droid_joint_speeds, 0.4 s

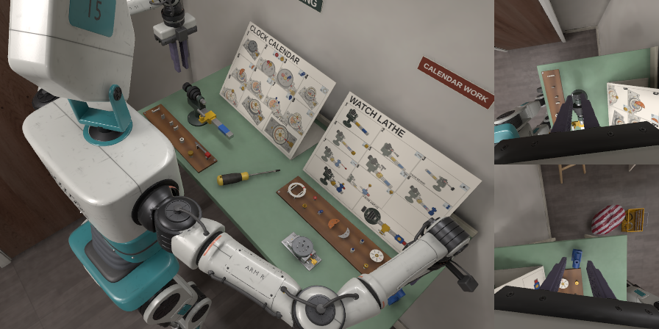R joints 83 83 -78 70 -92 94 -84, 391 -637 95, 0 0 -100, -94 34 0, 50. L joints 99 52 -81 93 -83 106 -54, 479 297 199, 0 0 -100, 99 -11 0, 20. Torso joints 392. Base. Camera -119 -585 1003, 44 42 -79, 70 -72 1

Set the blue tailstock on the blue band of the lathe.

[-0.25, -0.01, -0.11, -0.02, 0.10, -0.35, -0.01, 0.61, 0.00, 0.00, 0.00, 0.00, 0.00, 0.00, 0.00, 0.85, 0.000, 0.000, 0.000, 0.000]
